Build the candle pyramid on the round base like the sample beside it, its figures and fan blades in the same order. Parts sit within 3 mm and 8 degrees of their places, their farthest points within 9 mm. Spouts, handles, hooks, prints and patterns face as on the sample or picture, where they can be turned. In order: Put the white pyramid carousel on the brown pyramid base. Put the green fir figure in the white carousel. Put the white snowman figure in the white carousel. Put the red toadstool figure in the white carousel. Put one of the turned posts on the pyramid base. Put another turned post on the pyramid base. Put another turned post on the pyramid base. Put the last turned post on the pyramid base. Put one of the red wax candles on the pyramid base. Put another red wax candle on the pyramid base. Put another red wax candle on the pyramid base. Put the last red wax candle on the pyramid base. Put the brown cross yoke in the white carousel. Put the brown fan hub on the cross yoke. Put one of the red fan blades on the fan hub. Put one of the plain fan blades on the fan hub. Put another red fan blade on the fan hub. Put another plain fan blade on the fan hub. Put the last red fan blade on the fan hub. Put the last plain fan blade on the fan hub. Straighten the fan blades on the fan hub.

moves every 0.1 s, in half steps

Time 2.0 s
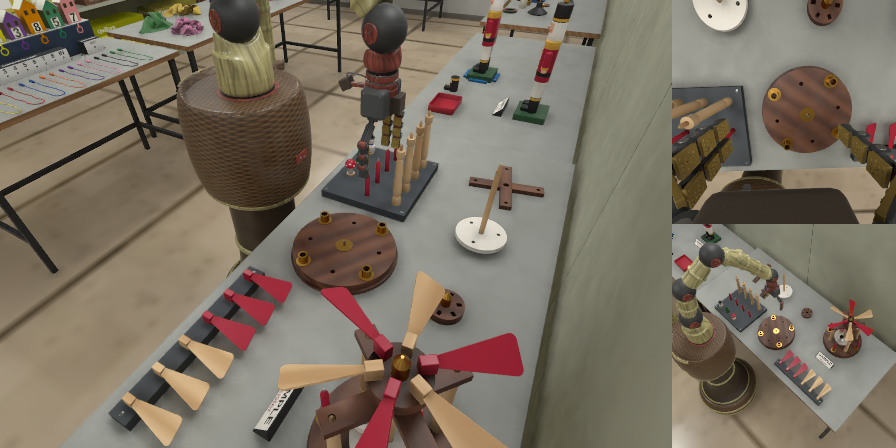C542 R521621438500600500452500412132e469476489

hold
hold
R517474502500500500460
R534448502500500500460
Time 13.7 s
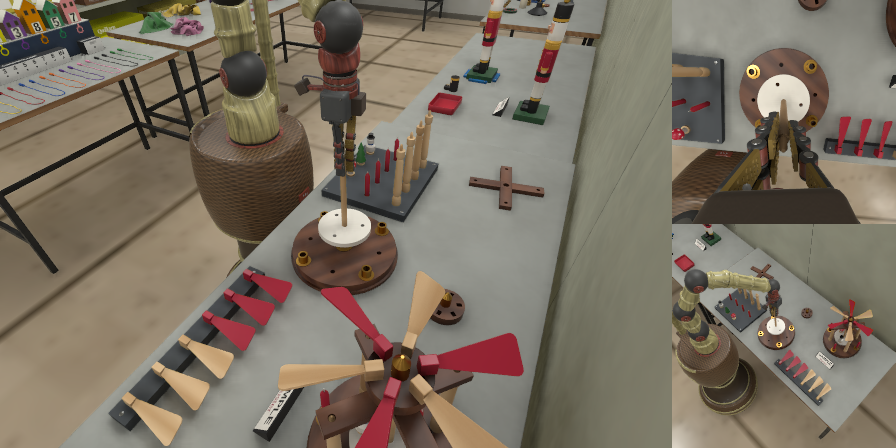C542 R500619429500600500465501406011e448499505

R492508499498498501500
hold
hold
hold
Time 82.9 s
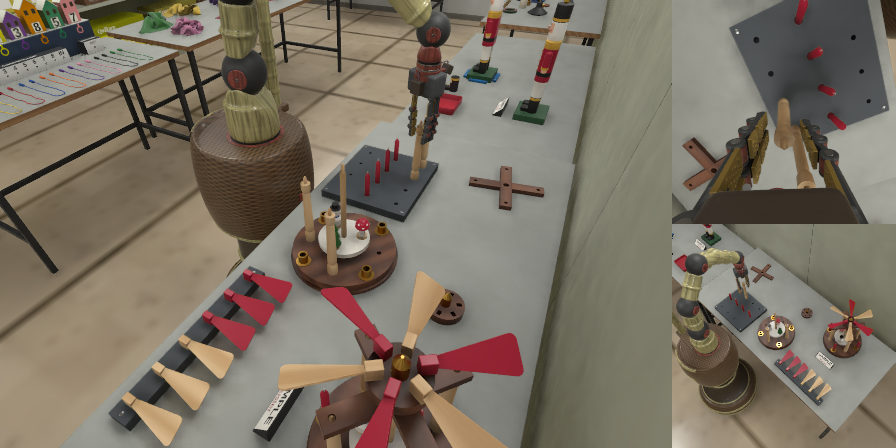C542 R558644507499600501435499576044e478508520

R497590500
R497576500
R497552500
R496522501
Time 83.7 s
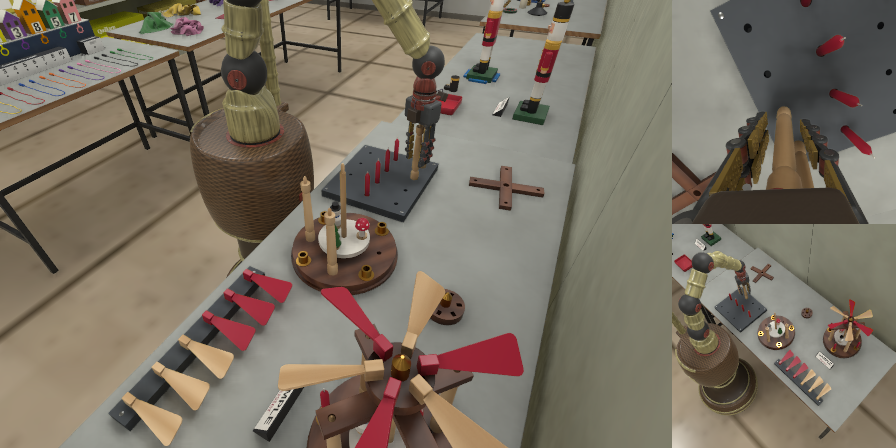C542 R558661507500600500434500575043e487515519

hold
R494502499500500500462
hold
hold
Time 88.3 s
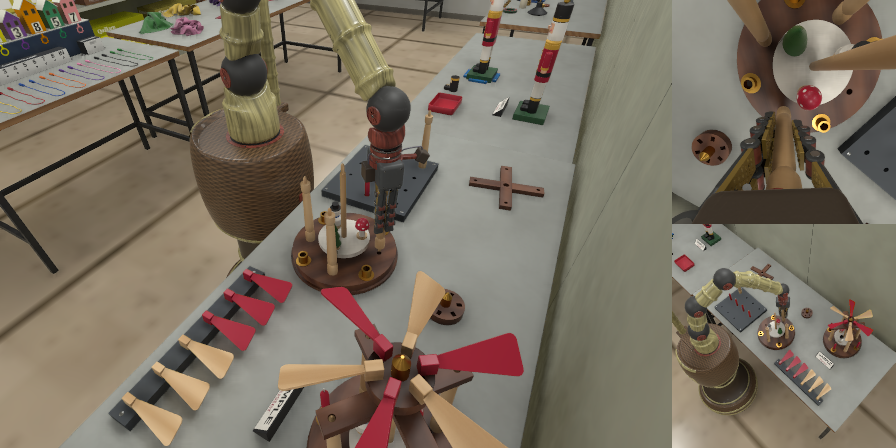C542 R523652422500600501475500597021e470515483

R498514504
R498518504
R500516503
R498518504
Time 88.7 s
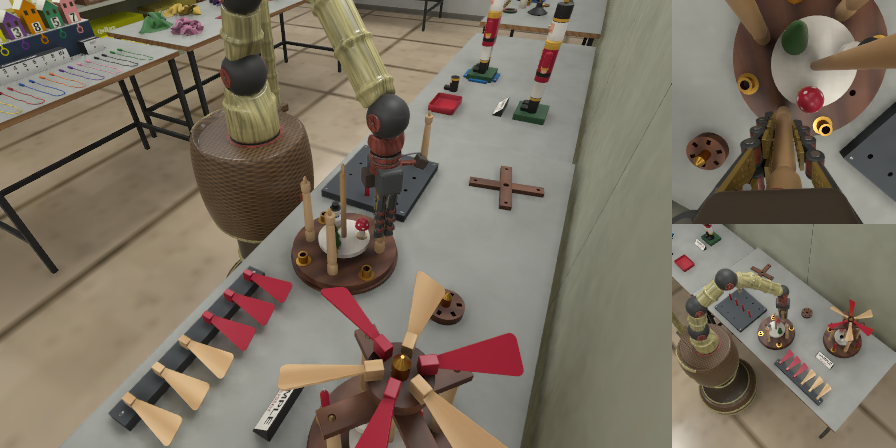C542 R523656422500600501475499597021e471517481

R498522504
R496534505
R493546508503500500500
R492556509504500502500
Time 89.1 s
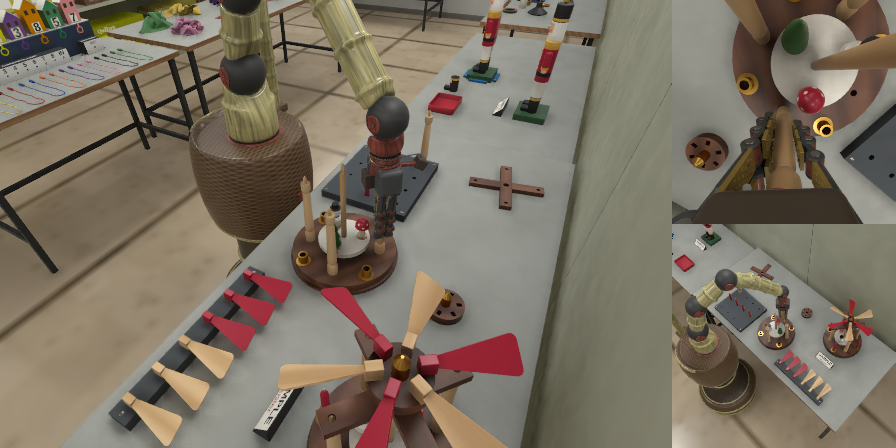C542 R523657422500600500475500597021e472518480

R490564513504500502515
R490558513
R499498498500500500500
hold
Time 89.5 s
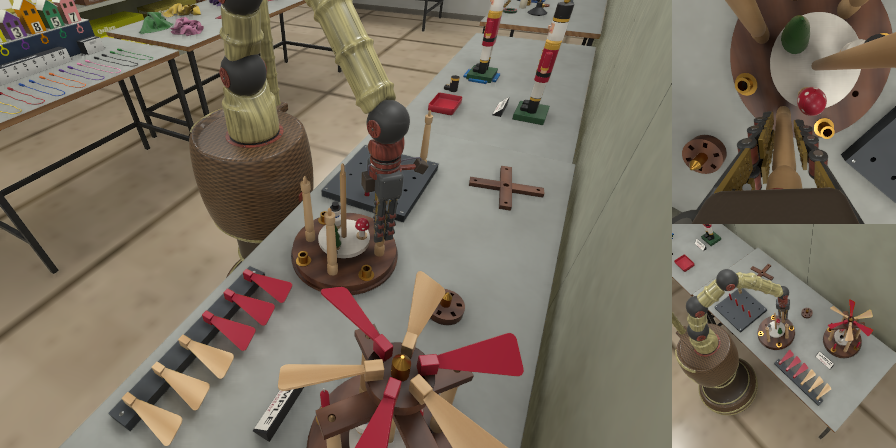C542 R523659422500600501475499597030e473519480

hold
R494498505500500500488
hold
hold
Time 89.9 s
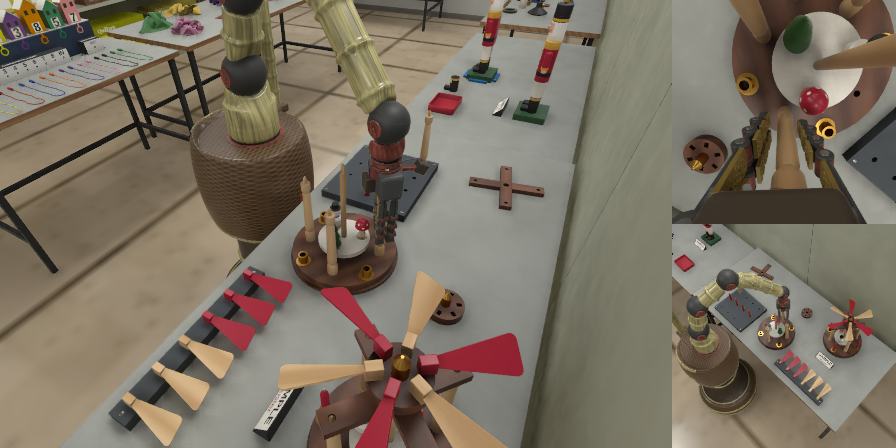C542 R523659422500600501475499597036e472518480

R498500504
hold
hold
hold
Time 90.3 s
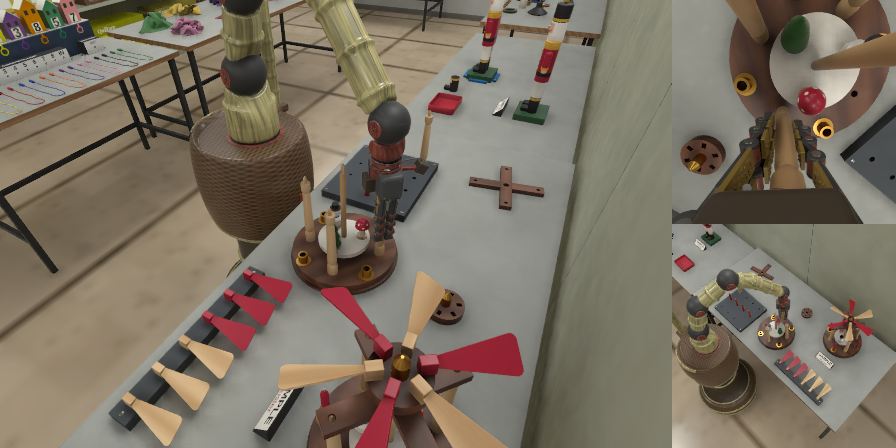C542 R523659422499600502475498597023e473518480

R498498501500500500497
hold
R498498501500500500496
R498498501499500498509
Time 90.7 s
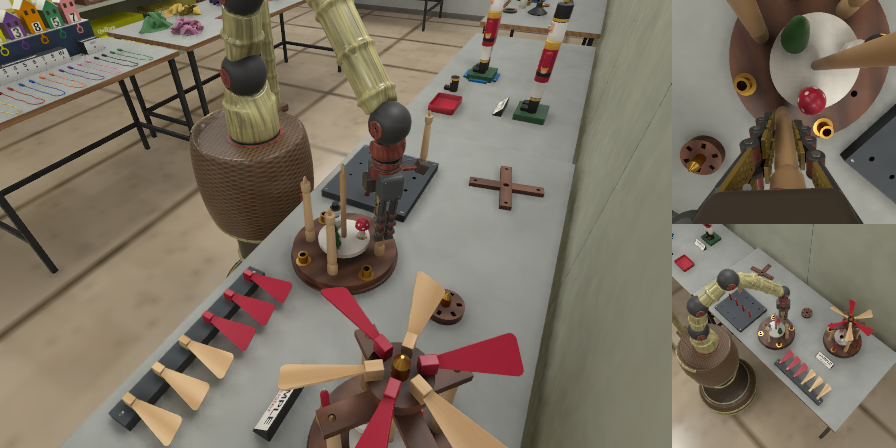C542 R523659422499600502475497597022e473518480

R498498501499500498513
R497498500497500500500
R497492500496500498500
R497474500
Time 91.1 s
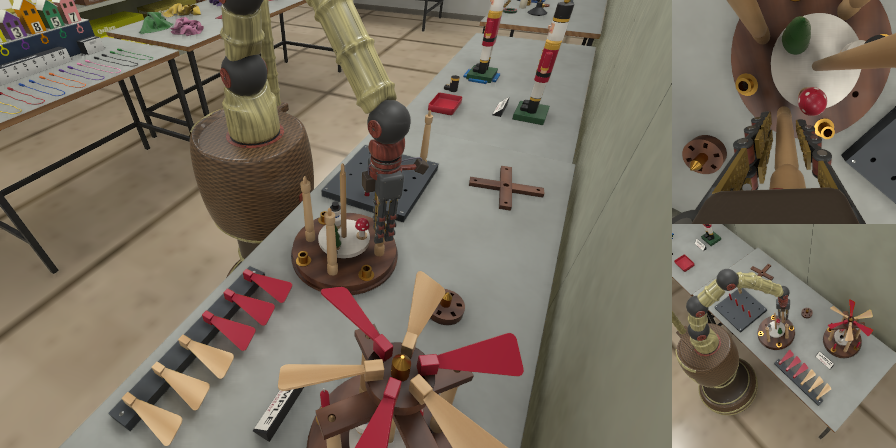C542 R523658422499600501475499597036e472518480

R498446501499500498511
R498412501
R500390503500498500500
R498382501
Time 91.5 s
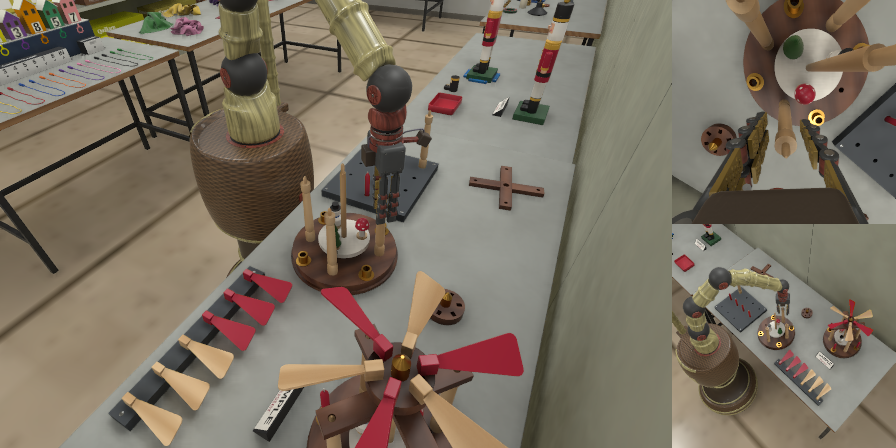C542 R523639422500600500475500597044e467511487

R500386507501496502500
R507392520501494502500
R517410542500494500500
R530446572500492500500
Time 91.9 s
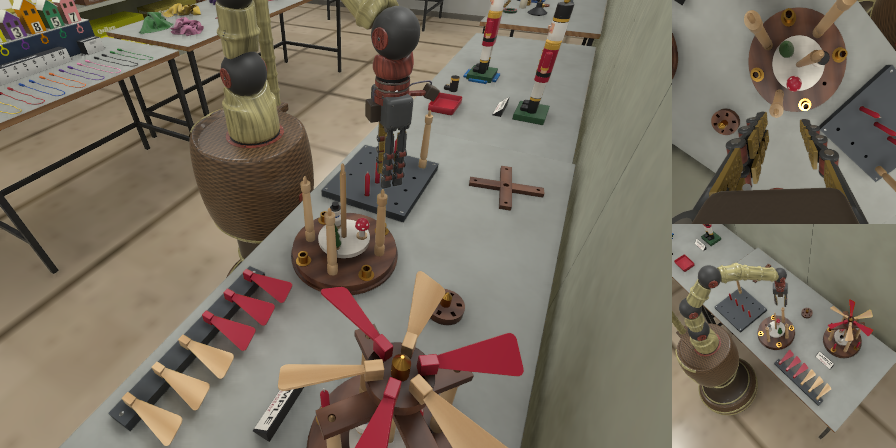C542 R525619428500600500471500596044e461504496

R539480596501490502500
R545498604501490502500
R545506604502490499500
R542508604502490499500
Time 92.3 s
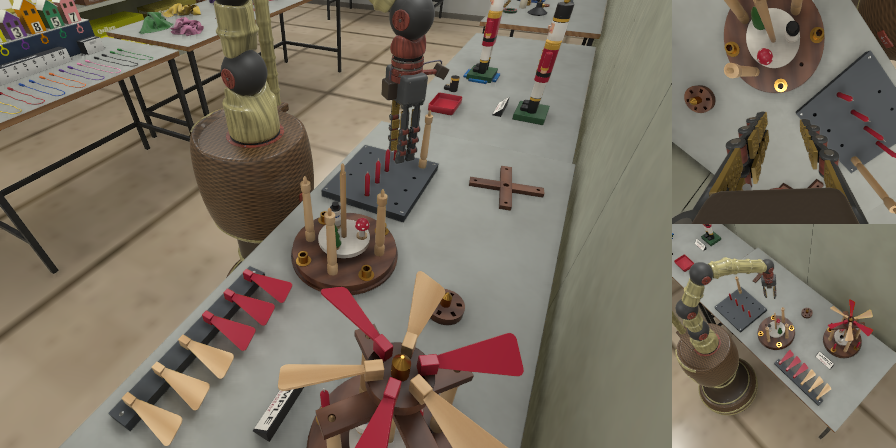C542 R535619450499600500463500593044e460501505

R542506604502488499500
R542506604502488499500
R543506603502490499500
R543506603502490499500
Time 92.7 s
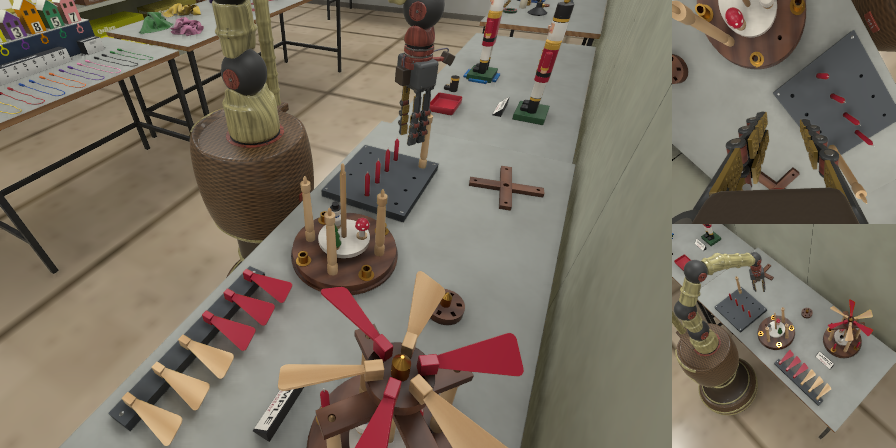C542 R544621473499600499456500590044e462500513

R542506604502490499500
R542508604503490498500
R542508604503490498500
R542508601502490499500
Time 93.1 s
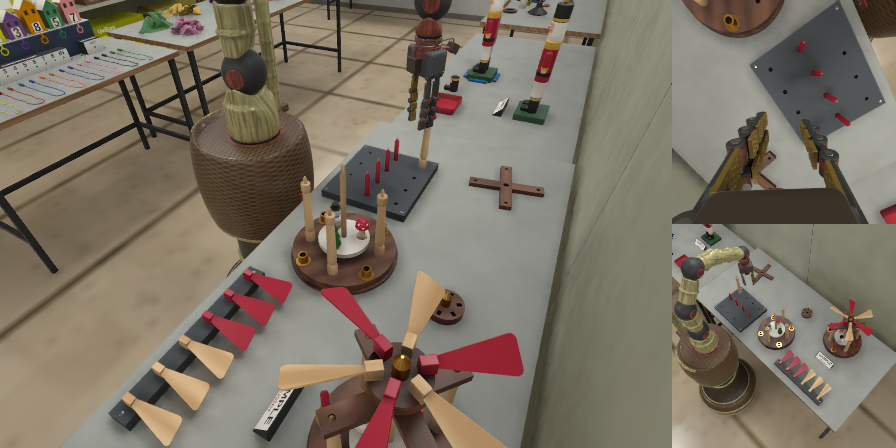C542 R554623496500600499449500586044e465501518

R542506601502490499500
R543506603502490499500
R541506600503490498500
R537506590503490498500
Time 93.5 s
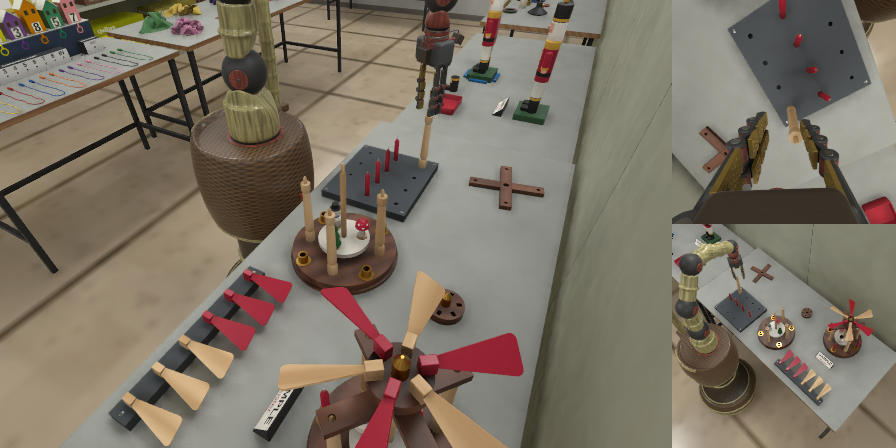C542 R563625517500600499443500582044e471503524

R528504569502492499500
R514500535
R503498508
hold
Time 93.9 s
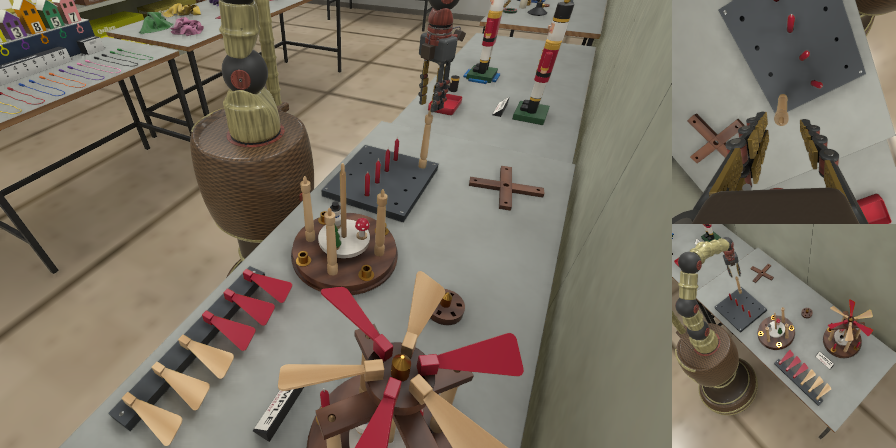C542 R566625524500600499441500581044e474504527

hold
hold
hold
R496498501
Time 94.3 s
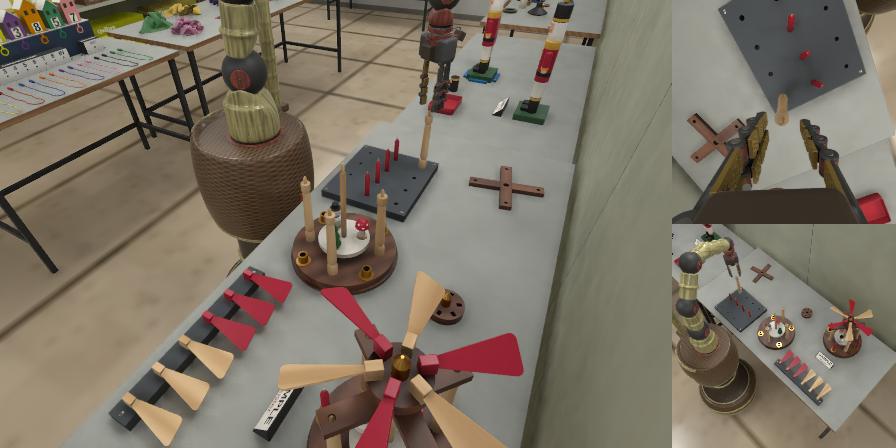C542 R566625524500600500441500581044e474504527

hold
hold
hold
R499524496
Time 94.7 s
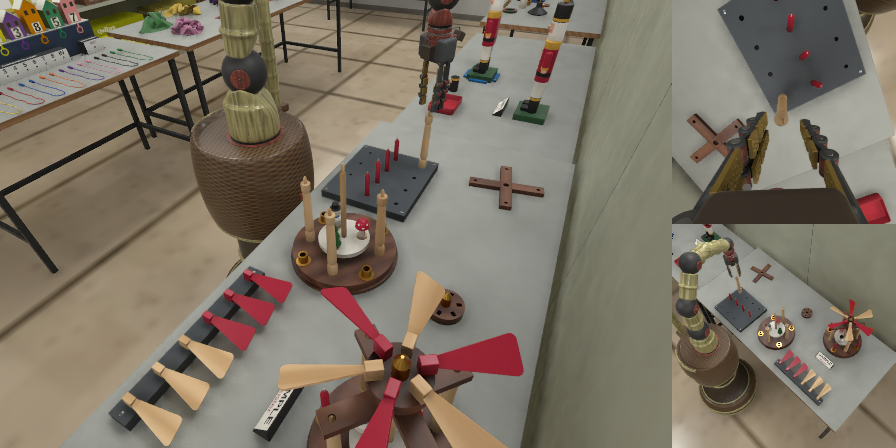C542 R566626524500600500441500581044e474504527

R501556494
R499582496
R500588497502500499500
R496594498
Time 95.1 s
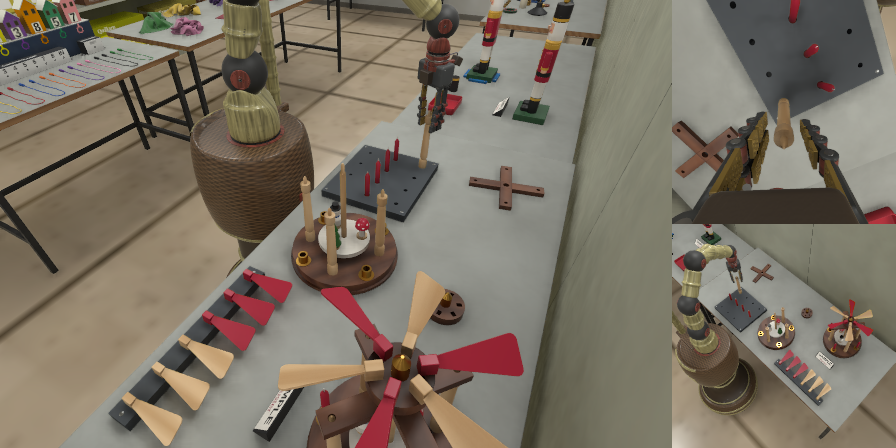C542 R567644523500600501441499581044e482509526

R496592498
R494582499
R497566500
R497536500
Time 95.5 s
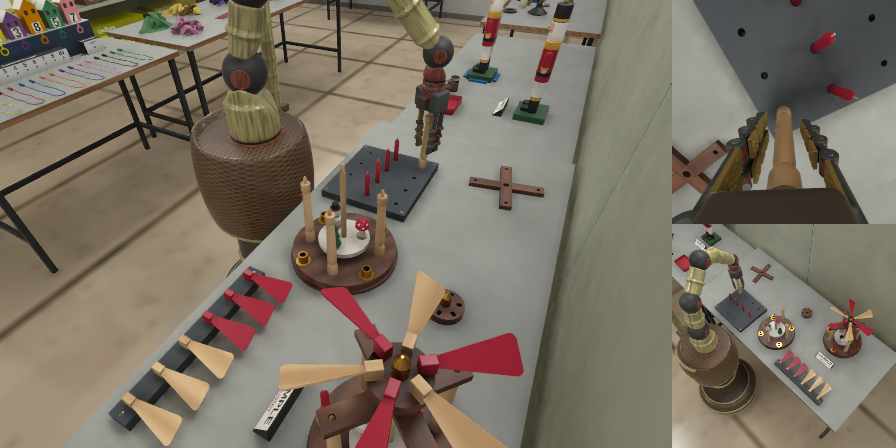C542 R567660523500600501441499581044e492517526

hold
R494498499500500500460
R497498500500500500460
R497498500500500500460
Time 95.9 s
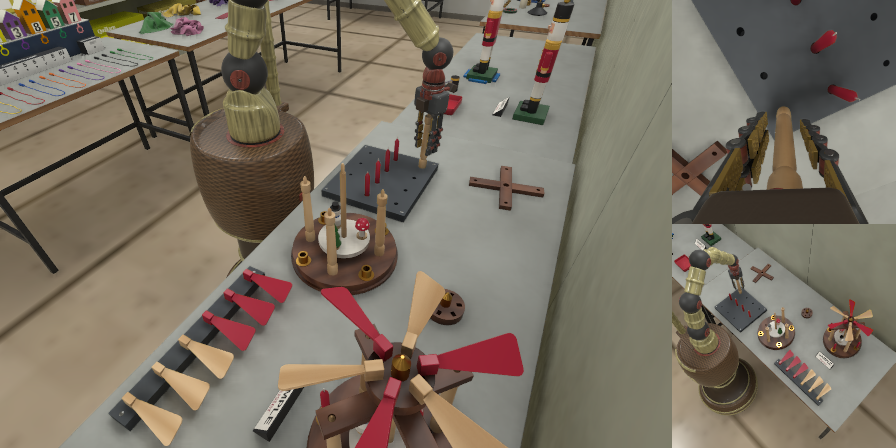C542 R567661523500600501441500581044e492517526

R497498500
R497498500500500500460
R497498500500500500463
hold
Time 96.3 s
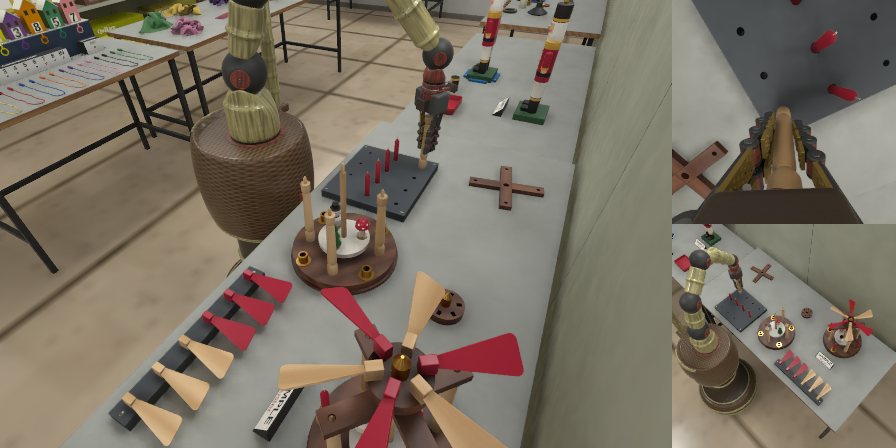C542 R567661523500600500441499581023e492517526

hold
hold
hold
hold
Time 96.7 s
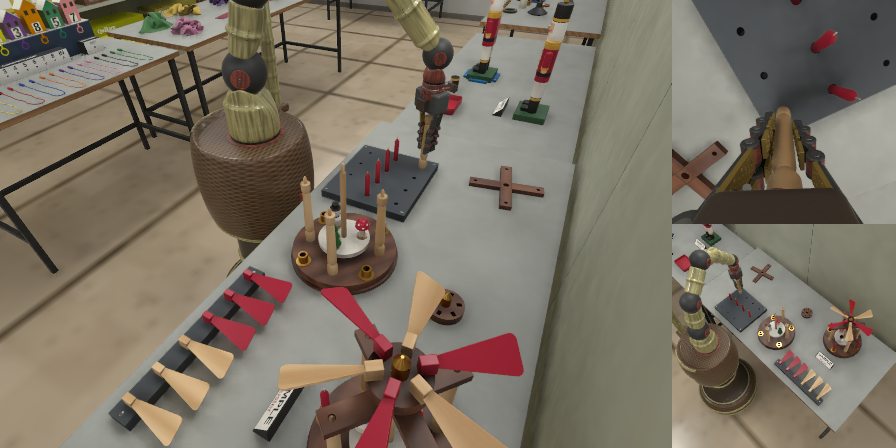C542 R567661523500600500441499581022e492517526

hold
hold
hold
R497486500
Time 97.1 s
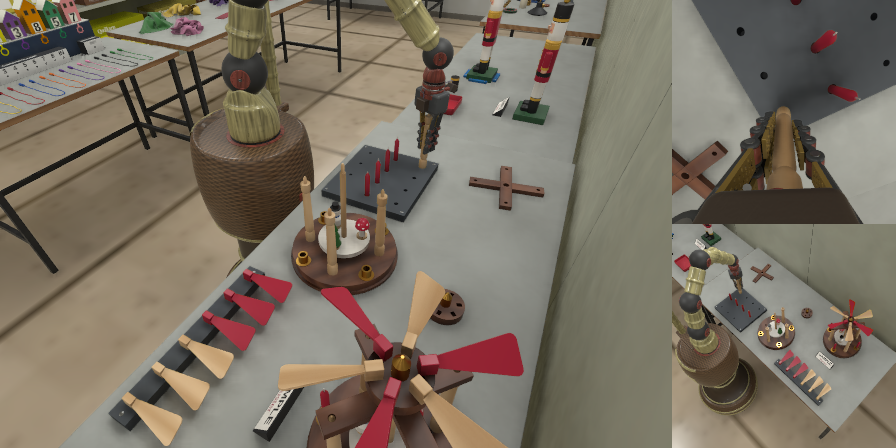C542 R566661523500600500441499581021e492517526

R497474500
R497464500
R493458498
R485440484
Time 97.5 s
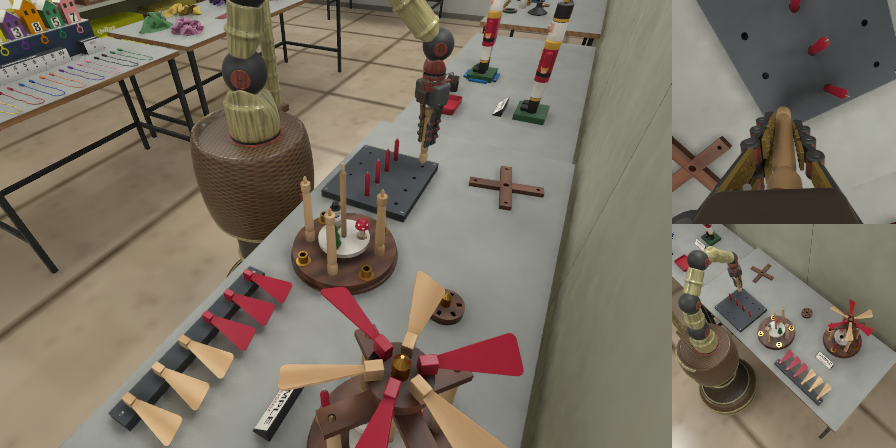C542 R566654523500600500441500581021e489514526

R472428466
R452438444
R436462426
R431482417
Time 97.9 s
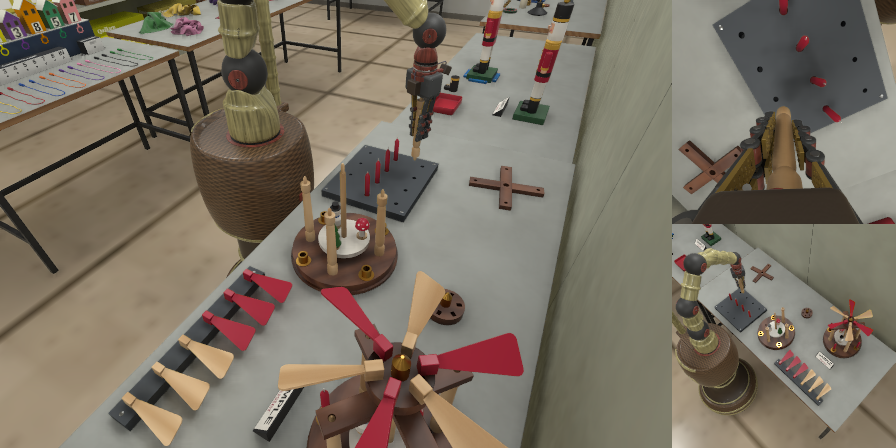C542 R555643510501600501441499581021e476507522

R430494415
R428502416
R428502416
R428502416498502501500
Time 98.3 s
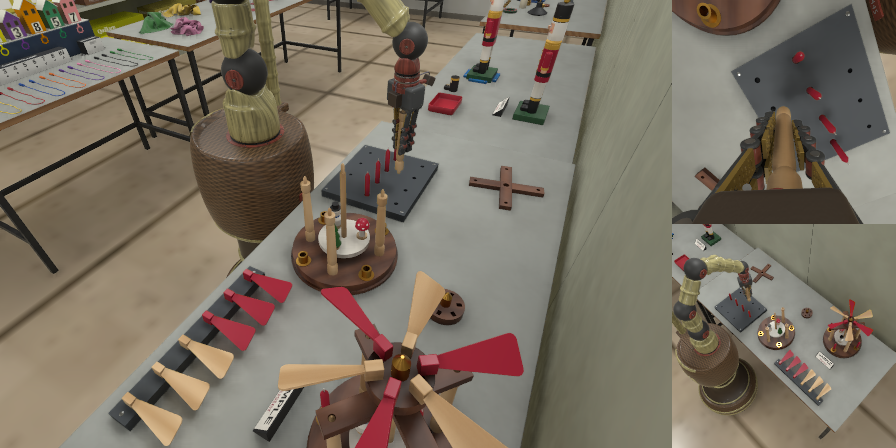C542 R541644492500600502441499581021e467504517

R427500415
R427500415
R427502415
R428504416
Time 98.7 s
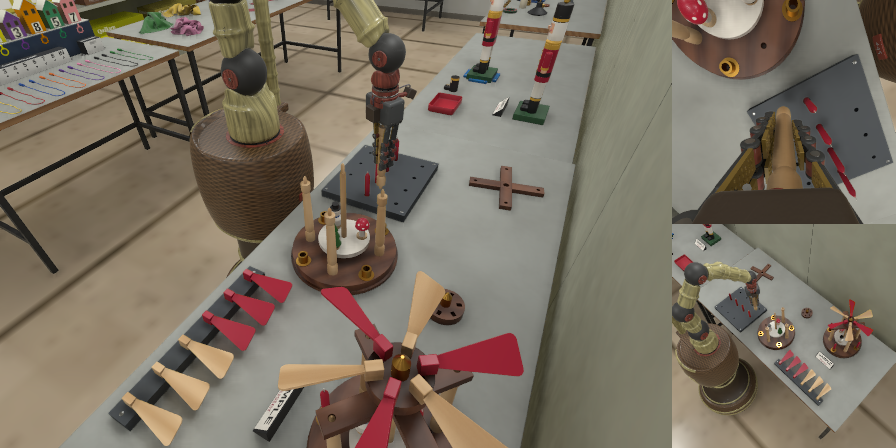C542 R525644474501600502442499581021e460503512

R428504416
R430508415
R431514417
R442528431
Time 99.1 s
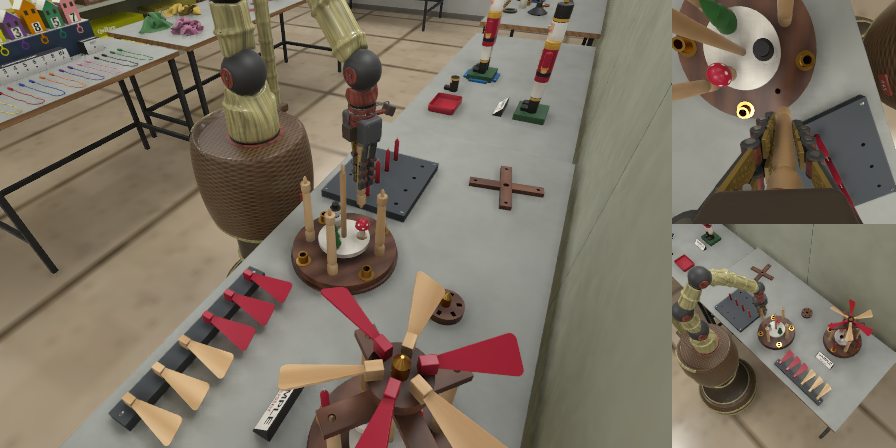C542 R511647456501600502442499581021e456503506

R457536450
R476524475
R492506493
R498498501
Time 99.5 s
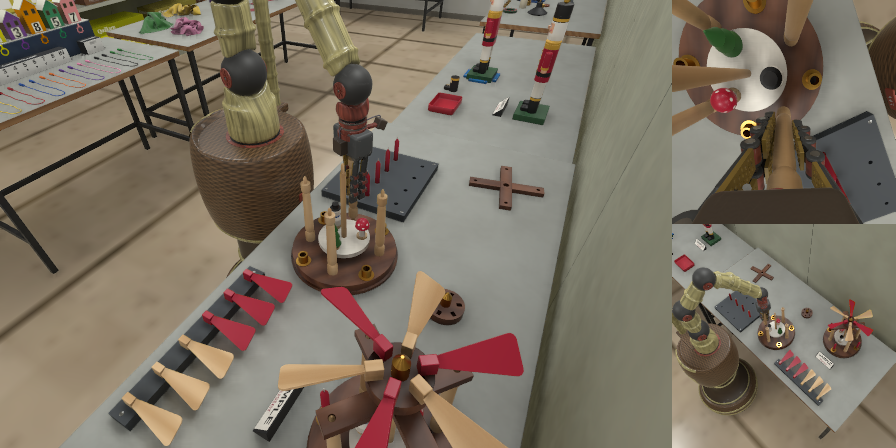C542 R507652452500600501442499581021e457505502

hold
R500500500
R500508500
R503516500
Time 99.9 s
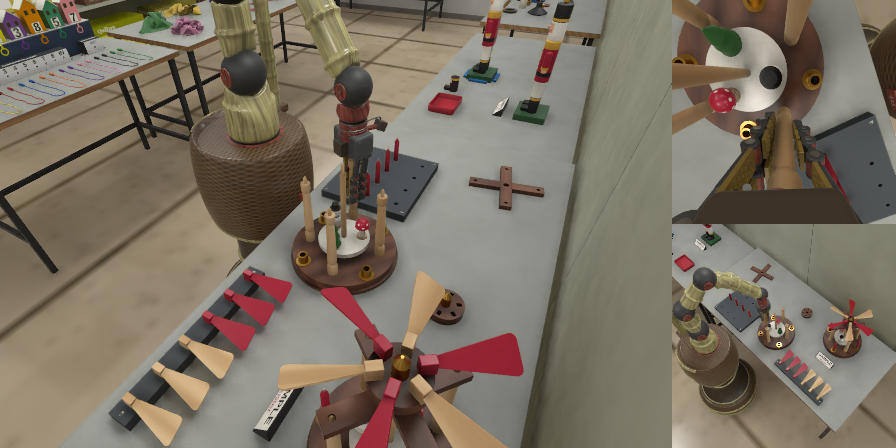C542 R507653452500600501442499581021e458506501

R501518502
R501516502
R498516501
R497520502
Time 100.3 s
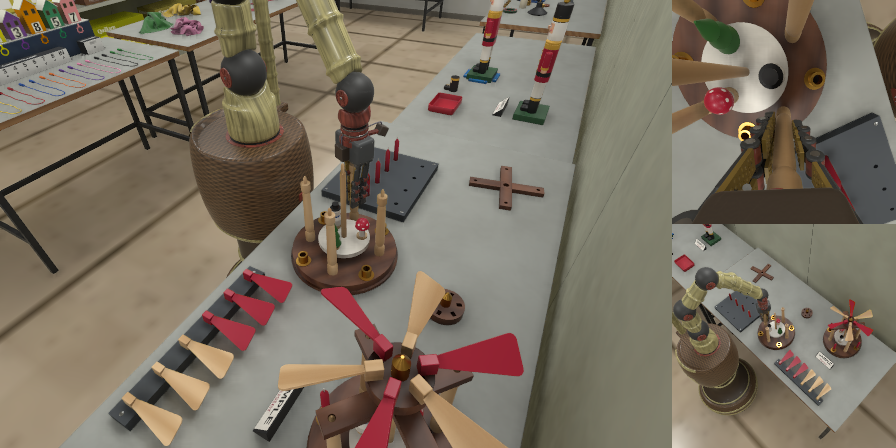C542 R508656452500600501442499581021e460507499

R495532504
R494540505501500502500
R493546508
R492546509502500503514
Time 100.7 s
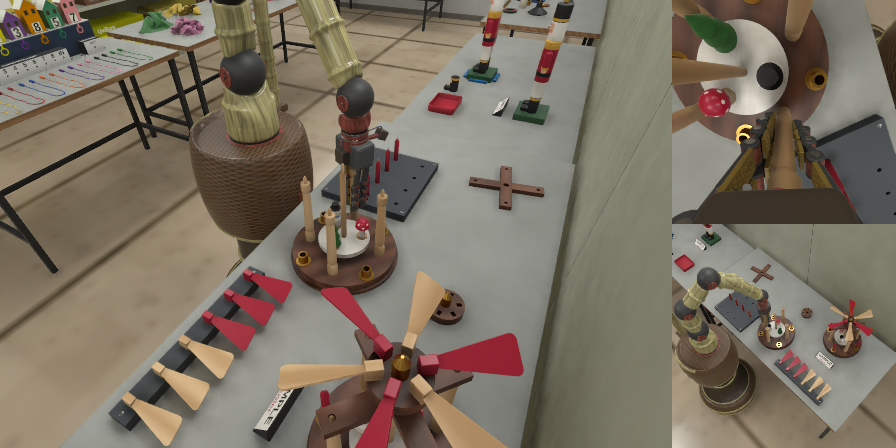C542 R508659452499600501442499581021e462509497

hold
hold
hold
R490542510
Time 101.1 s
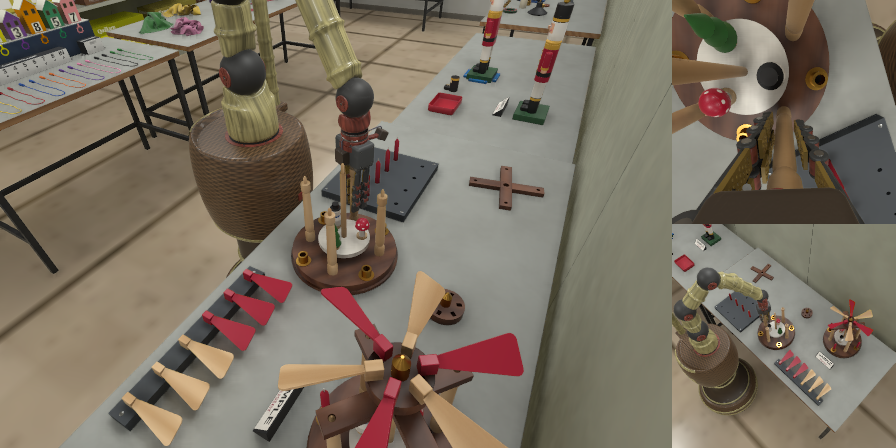C542 R508659452500600501442499581031e462509497

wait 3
R489542509
hold
hold
R494522505503502500500
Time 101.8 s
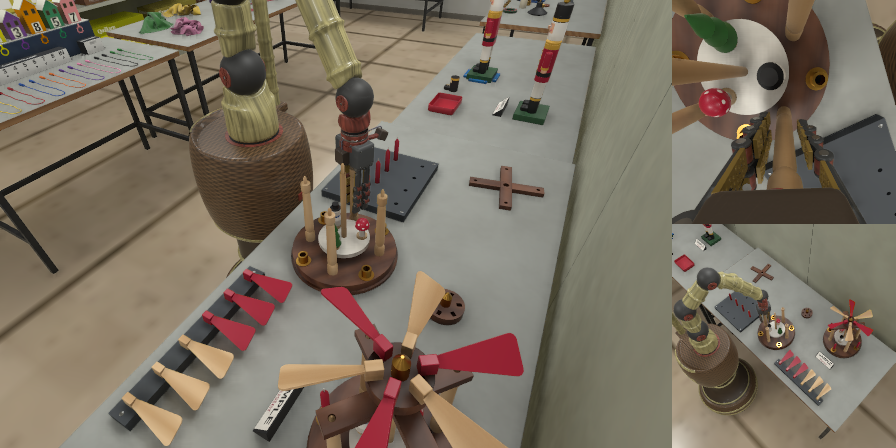C542 R508659452500600501442499581036e462509497

R497500502502502499500
R497480500
R497458500500500500503
R495424504500496500500
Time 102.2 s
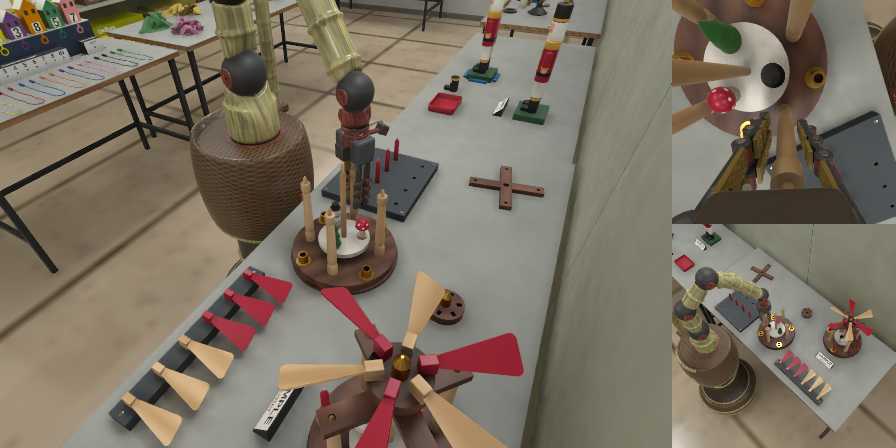C542 R508653451500600502442499581036e459507500

R495402504500494500500
R498392501500492500500
R504396502500490500500
R520402510500488500500
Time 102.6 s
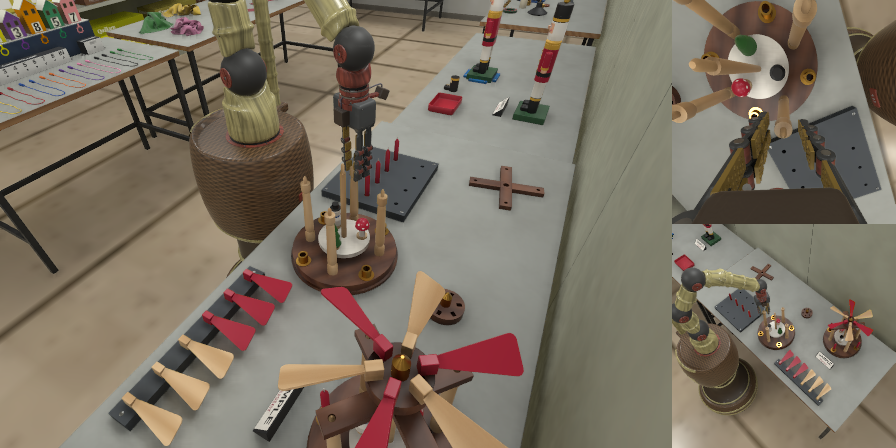C542 R509631452501600501437500577039e450500510

R536416520498486501500
R557462535500484503500
R571510546501484502500
R565544556503484500500
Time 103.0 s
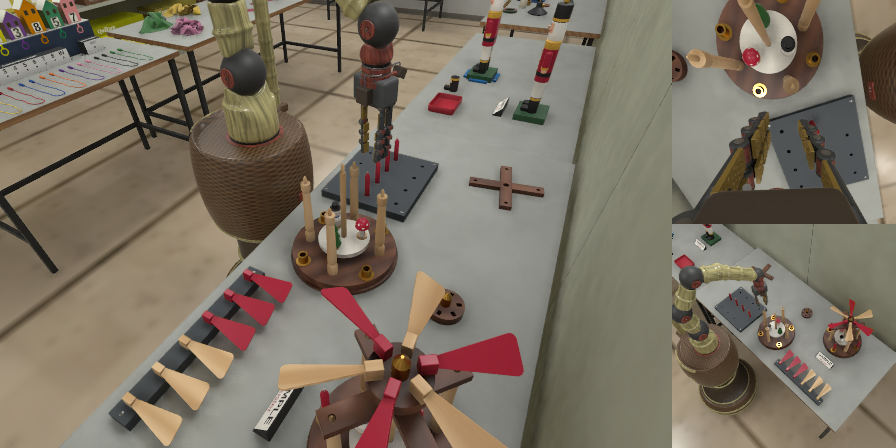C542 R522626460499600500428499569039e451499513

R547556565502484499500
R514560575500486497500
R489558581500486497500
R471558580500486497500
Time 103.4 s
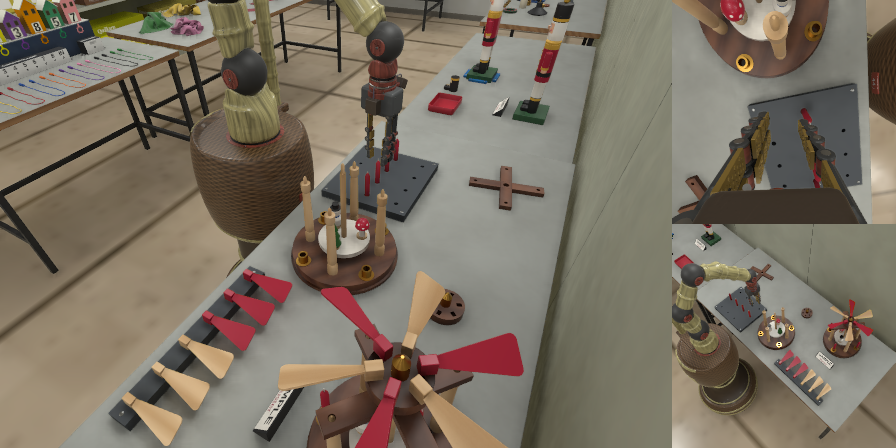C542 R524640476499600500421500561039e456501514

R465560572502486499500
R471562555502488499500
R481558535502492499500
R489534516
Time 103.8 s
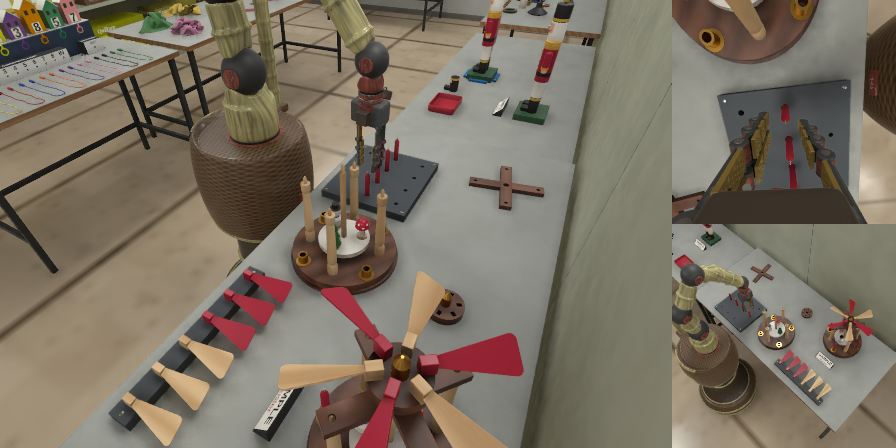C542 R519652487499600500416500555039e458503516

hold
hold
hold
R497498500
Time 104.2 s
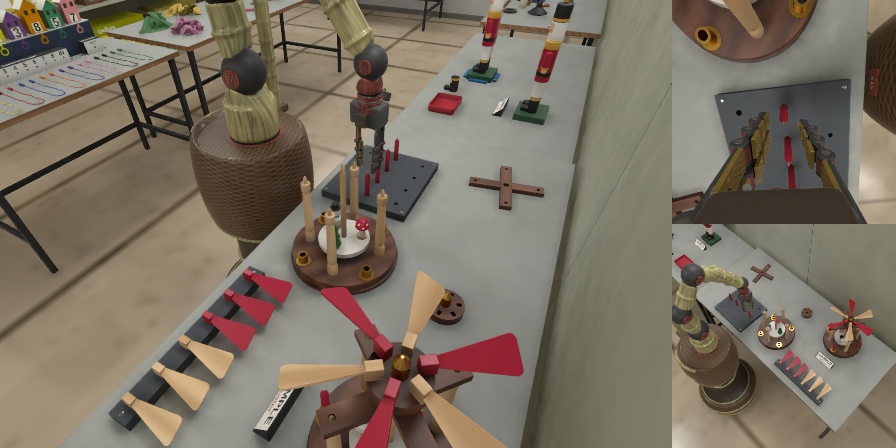C542 R519653487500600500417500555039e458503516

R497516500
R496546498
R496564498
R497564500
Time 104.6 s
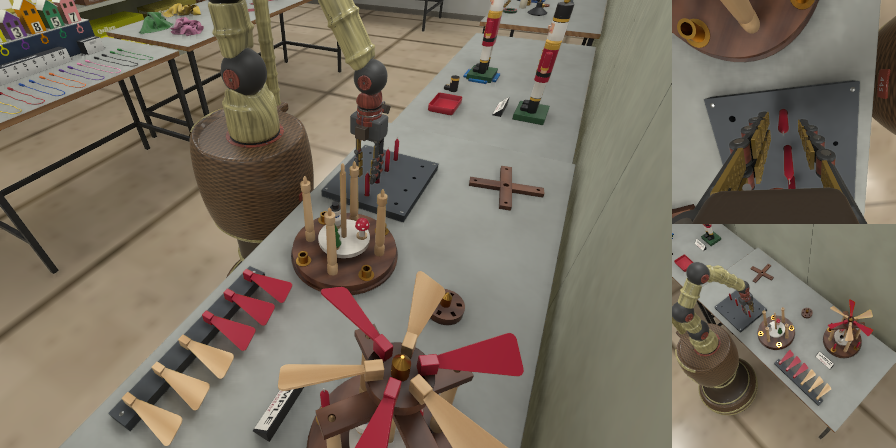C542 R519663487499600501417499555039e464507512

R497544500
R496518501
hold
hold
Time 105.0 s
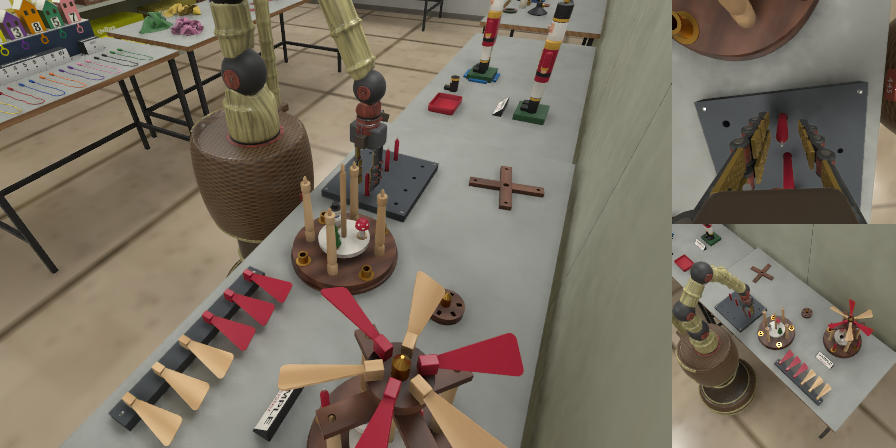C542 R518668487500600500417500555039e468509510

R499496498500498500461
hold
R499498498
hold
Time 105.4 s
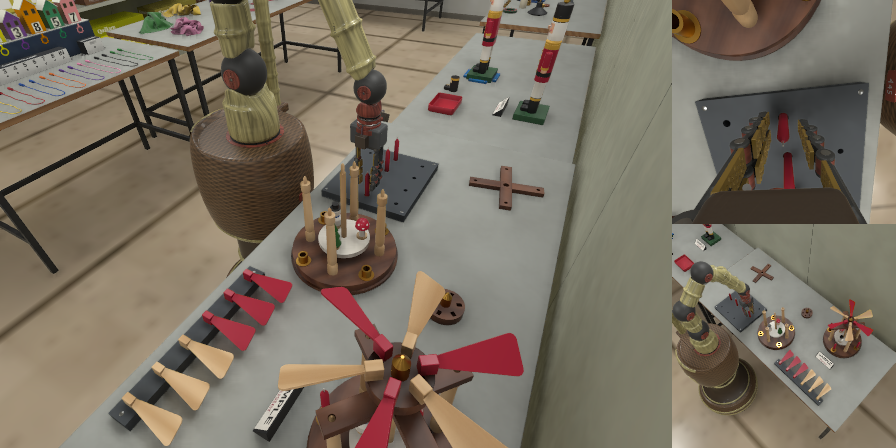C542 R518668487500600500416499554035e468510510

hold
hold
hold
hold
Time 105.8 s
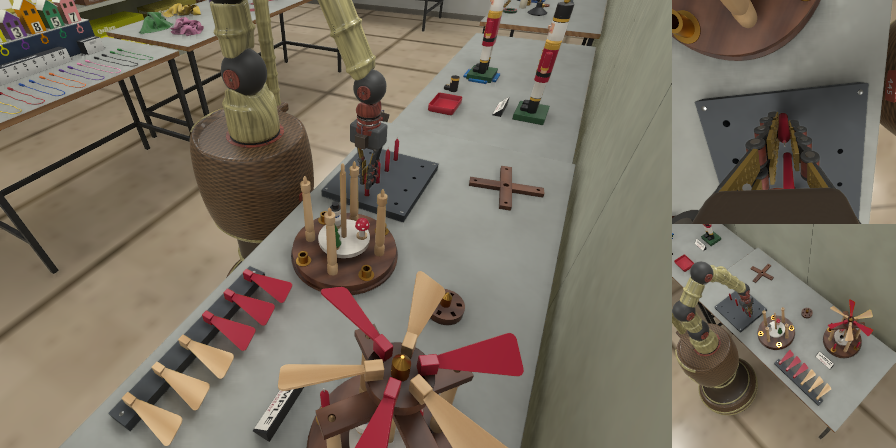C542 R518668487500600500416499554013e468510510

hold
hold
hold
hold
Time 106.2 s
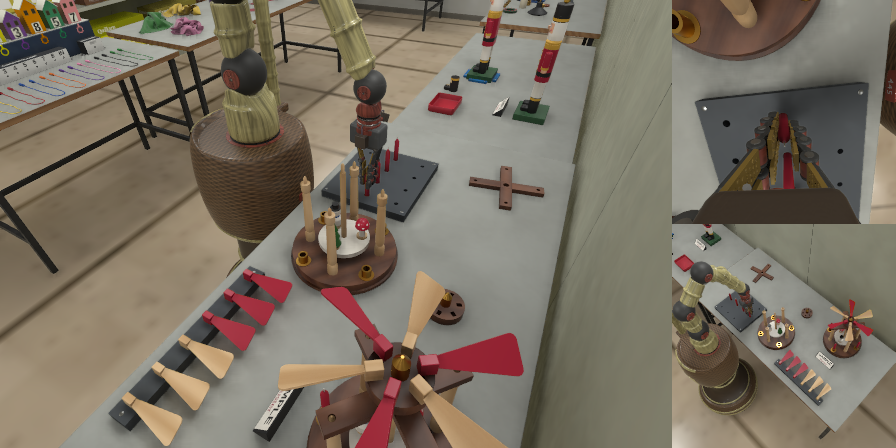C542 R518668487500600500416499554012e468510510

hold
hold
R497484500
R497468500
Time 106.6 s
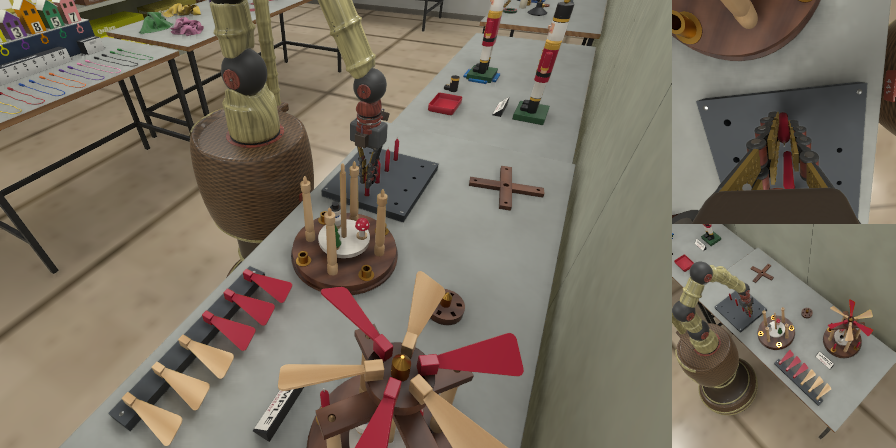C542 R518666487500600500416500554012e468509511

R497458500
R497454500
R499432498
R499408498
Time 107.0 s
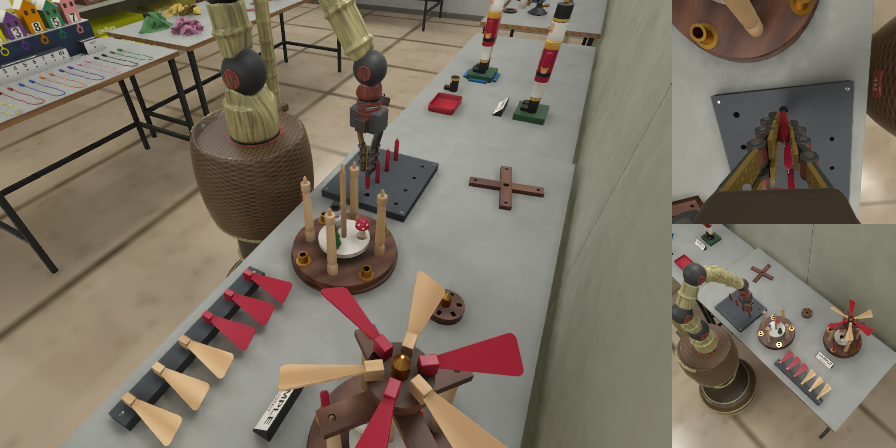C542 R519653487500600500416500554012e460504515

R497394500
R494390499500502500500
R495390494
R493392488
